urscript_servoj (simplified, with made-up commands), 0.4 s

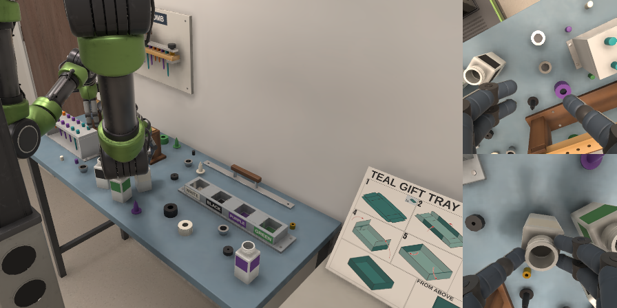R joints -61 15 78 -37 -78 -109, 383 187 108, 0 0 -100, -99 11 0, 30, tips 0 -23 146, 12 23 147, -12 23 147. L joints 28 -17 128 -21 -77 -149, 349 404 203, 0 0 -100, 50 86 0, 49, tips 0 34 146, 12 -33 147, -12 -33 147. Torso joints 816. Base. Camera -260 -781 804, 65 57 -50, 67 -74 3
right: servoj([-1.0617, 0.2546, 1.3588, -0.6528, -1.3541, -1.9068])
right: rq_move(195)
right: set_thumb([0.000, -0.023, 0.146])
right: set_index([0.012, 0.023, 0.147])
right: set_middle([-0.012, 0.023, 0.147])
left: servoj([0.4812, -0.2919, 2.2335, -0.3618, -1.3372, -2.6044])
left: rq_move(155)
left: set_thumb([0.000, 0.034, 0.146])
left: set_index([0.012, -0.033, 0.147])
left: set_middle([-0.012, -0.033, 0.147])
set_torso([0.816])
set_base([0.000, 0.000, 0.0000])

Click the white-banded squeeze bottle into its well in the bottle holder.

right: servoj([-1.0580, 0.2507, 1.3895, -0.6461, -1.3676, -1.9338])
right: rq_move(236)
right: set_thumb([0.000, -0.007, 0.140])
right: set_index([0.012, 0.011, 0.143])
right: set_middle([-0.012, 0.011, 0.143])
left: rq_move(154)
set_base([0.000, 0.000, -0.0001])
